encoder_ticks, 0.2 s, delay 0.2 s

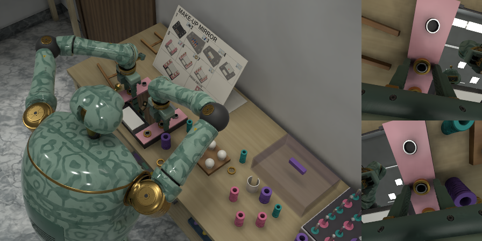R joints 131 8 -113 100 134 -81 121, 485 9 49, -1 0 -100, -25 -97 0, 43. L joints 122 47 -104 107 128 -100 74, 539 223 48, -1 0 -100, -25 -97 0, 43. Torso joints 148. Base. Camera -308 -689 1438, 48 37 -79, 61 -79 0
3543,2137,765,3182,3573,1127,3425,43,3431,2583,861,3261,3507,908,2896,43,148,0,0,2048

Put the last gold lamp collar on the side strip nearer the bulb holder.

3598,2169,790,3184,3650,1073,3409,43,3504,2562,866,3269,3595,860,2941,43,148,0,0,2048
